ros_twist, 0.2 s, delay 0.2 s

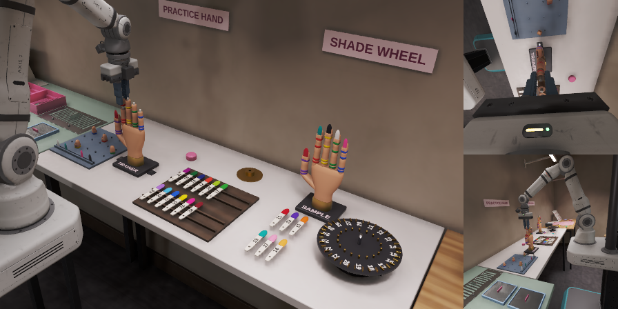R 504 105 1029, 0 0 -100, 100 0 0, 16. Base. Camera -358 -896 1558, 72 49 -49, 58 -82 4

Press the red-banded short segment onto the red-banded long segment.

twist: {linear: {x: 0.000, y: -0.001, z: -0.013}, angular: {x: 0.00, y: 0.00, z: 0.00}}
gripper: {position: 0.000}
cmd_vel: {linear: {x: 0.000, y: 0.000}, angular: {z: 0.00}}
